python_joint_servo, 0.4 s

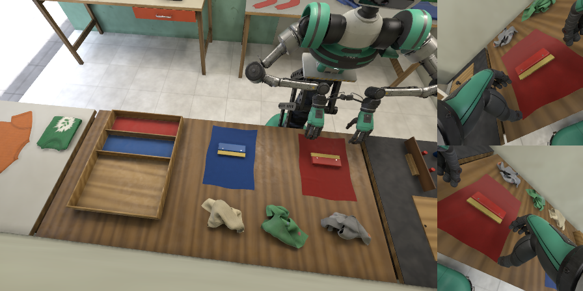R joints 36 49 -65 136 15 -88 73, 359 -92 101, -1 2 -100, 100 2 -1, 75, tips 15 2 125, 21 92 126, 4 91 126, -13 92 122, -28 93 108. L joints 59 54 -86 137 21 -84 85, 363 99 106, 1 -1 -100, -100 0 -1, 73, tips 15 -2 125, 21 -91 126, 4 -91 125, -13 -92 122, -27 -86 110. Torso joints 313. Base. Camera 976 -518 962, -47 -5 -88, -12 99 1
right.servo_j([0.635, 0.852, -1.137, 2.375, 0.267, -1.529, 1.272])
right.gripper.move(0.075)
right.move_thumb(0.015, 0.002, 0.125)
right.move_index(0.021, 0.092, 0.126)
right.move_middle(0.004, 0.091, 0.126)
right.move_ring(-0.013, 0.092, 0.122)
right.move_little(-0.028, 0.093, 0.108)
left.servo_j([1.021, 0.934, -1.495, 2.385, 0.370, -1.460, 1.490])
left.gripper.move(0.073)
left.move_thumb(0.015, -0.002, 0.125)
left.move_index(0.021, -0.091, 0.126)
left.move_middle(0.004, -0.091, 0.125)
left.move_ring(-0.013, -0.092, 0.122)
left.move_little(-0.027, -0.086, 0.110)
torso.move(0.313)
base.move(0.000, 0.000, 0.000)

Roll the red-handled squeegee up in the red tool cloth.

right.servo_j([0.589, 0.905, -1.148, 2.347, 0.252, -1.366, 1.246])
right.gripper.move(0.046)
right.move_thumb(0.015, 0.015, 0.125)
right.move_index(0.021, 0.078, 0.126)
right.move_middle(0.004, 0.077, 0.126)
right.move_ring(-0.013, 0.077, 0.122)
right.move_little(-0.028, 0.079, 0.110)
left.servo_j([0.979, 0.993, -1.518, 2.361, 0.331, -1.296, 1.452])
left.gripper.move(0.058)
left.move_thumb(0.015, -0.012, 0.125)
left.move_index(0.021, -0.082, 0.126)
left.move_middle(0.004, -0.083, 0.125)
left.move_ring(-0.012, -0.079, 0.122)
left.move_little(-0.027, -0.081, 0.109)
